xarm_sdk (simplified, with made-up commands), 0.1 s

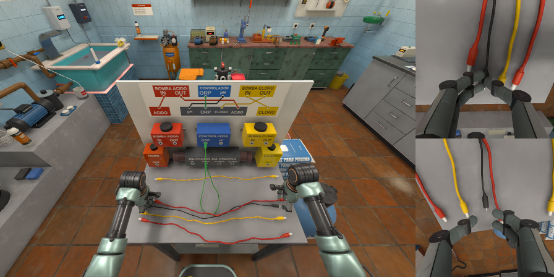R 401 -345 72, -1 -7 -100, 99 -14 0, 25, tips 0 -22 146, 12 21 147, -12 21 146. L 405 292 25, 0 7 -100, -100 6 1, 0, tips 0 7 143, 12 -8 146, -12 -7 145. Base. Head 0 46. Camera 132 -1 762, 70 0 -72, 0 -100 0
right.set_servo_cartesian([401.3, -344.6, 71.6, -179.7, 3.9, 82.0])
right.set_gripper_position(171)
right.move_thumb(0.0, -21.8, 145.7)
right.move_index(11.5, 21.0, 146.6)
right.move_middle(-11.5, 20.5, 146.3)
left.set_servo_cartesian([404.5, 292.0, 25.3, 179.5, 4.1, -93.8])
left.set_gripper_position(0)
left.move_thumb(0.0, 6.9, 143.5)
left.move_index(11.5, -8.4, 145.6)
left.move_middle(-11.5, -7.2, 145.4)
base.move(0.0, 0.0, 0.0)
head.move(0.1, 45.8)

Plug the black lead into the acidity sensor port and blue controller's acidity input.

right.set_servo_cartesian([401.5, -344.3, 71.7, -179.7, 4.0, 82.0])
right.set_gripper_position(169)
right.move_thumb(0.0, -21.9, 145.9)
right.move_index(11.5, 20.7, 146.5)
right.move_middle(-11.5, 20.4, 146.4)
left.set_servo_cartesian([404.1, 293.3, 35.0, 179.6, 4.1, -93.8])
left.move_thumb(0.0, 9.4, 144.0)
left.move_index(11.5, -10.9, 145.1)
left.move_middle(-11.5, -10.7, 145.4)
base.move(0.2, 0.0, 0.0)
